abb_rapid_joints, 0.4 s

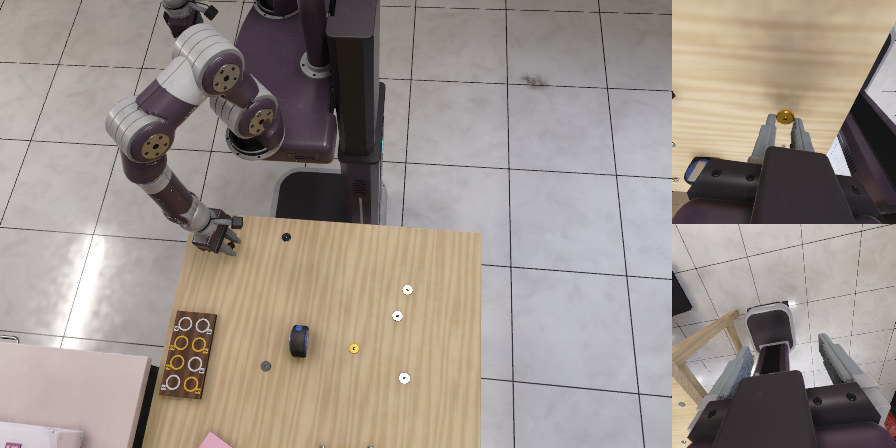R joints -6 15 30 127 0 8 7, 310 -161 166, 0 0 -100, 0 -100 0, 94. L joints 48 11 80 90 -59 15 1, 150 362 43, -26 4 -96, -18 -98 1, 24. Torso joints 808. Base. Camera -237 761 1260, 10 -36 -93, -99 -10 -7
T_ROB_R: MoveAbsJ [-6.3,15.2,29.5,127.0,-0.4,8.4,6.6], vmax, fine, tool0;
T_ROB_R: g_MoveTo 94.0;
T_ROB_L: MoveAbsJ [47.9,10.6,80.2,89.8,-59.4,14.9,1.1], vmax, fine, tool0;
T_ROB_L: g_MoveTo 24.1;
Set_torso [807.9];
Set_base [0.0,0.0,0.0];

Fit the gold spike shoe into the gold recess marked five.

T_ROB_R: MoveAbsJ [-6.3,15.2,29.5,127.0,-0.2,8.4,6.5], vmax, fine, tool0;
T_ROB_L: MoveAbsJ [55.5,20.2,59.7,95.8,-51.8,17.6,-14.6], vmax, fine, tool0;
T_ROB_L: g_MoveTo 21.2;
Set_base [0.3,0.1,0.0];
